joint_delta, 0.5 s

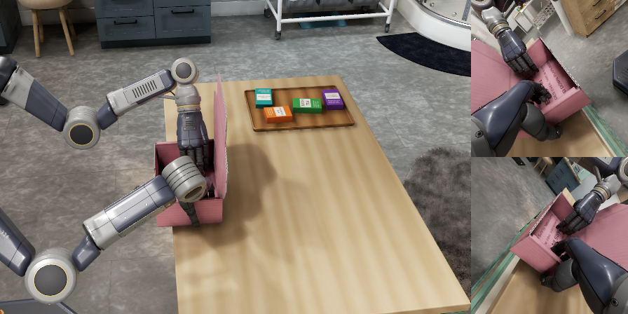R joints 24 55 -45 69 68 -86 -67, 573 -96 879, 18 -1 -98, 2 100 0, 40, tips 15 25 124, 21 78 125, 4 81 125, -13 74 122, -28 65 109. L joints -6 54 12 59 27 -109 -84, 572 100 879, 5 3 -100, 3 100 3, 65, tips 16 -7 124, 21 -87 125, 4 -87 125, -12 -87 121, -27 -87 110. Torso joints 533. Base. Camera 524 -1054 1783, 12 79 -61, 99 -14 1

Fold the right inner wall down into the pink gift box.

R499507504480503501488478t501519495i499490499m500495499r500499500l500511500 L497493492495487513499503t500500500i500495500m500500501r500500500l499497499 B500500500
